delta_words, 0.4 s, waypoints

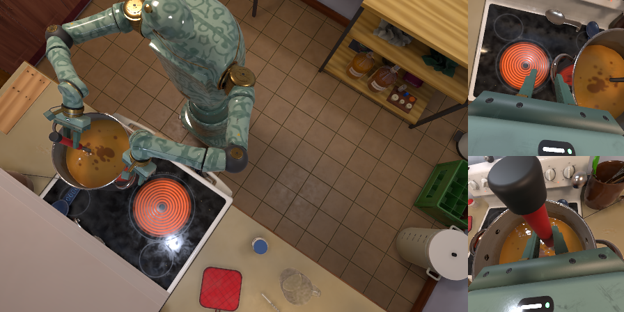R -594 1029 213, -29 59 -75, -93 0 37, 25. L -352 1039 87, -36 82 -44, -78 -1 62, 36. Base. Camera 1338, 0 99 16, 100 -1 0

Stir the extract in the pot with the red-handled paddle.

R right 78 up 1 away 26 tipaway 0 close 25 L right 1 tipaway 0 B500500500
